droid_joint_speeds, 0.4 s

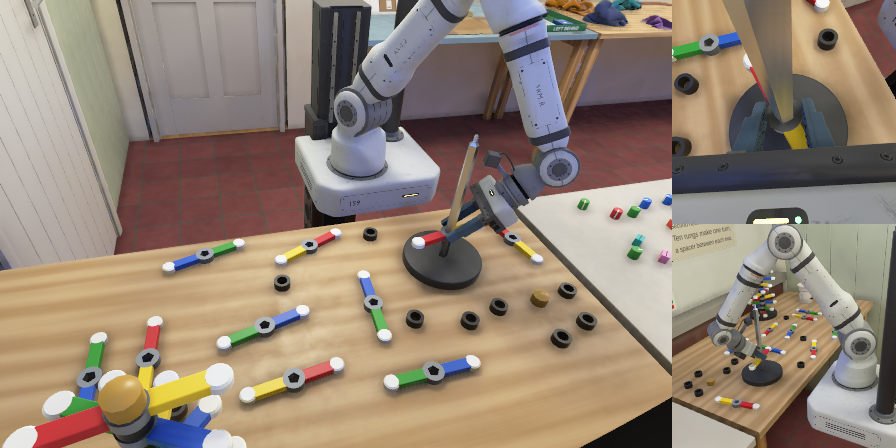R joints -29 29 118 -32 72 -25, 421 71 978, -19 -68 -70, -96 27 0, 35. Torso joints 520. Base. Camera 983 -379 1522, -73 26 -63, 30 95 5

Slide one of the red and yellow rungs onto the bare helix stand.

[0.00, 0.23, 0.01, -0.05, -0.20, 0.14, 0.73, 0.000, 0.000, 0.000, 0.000]
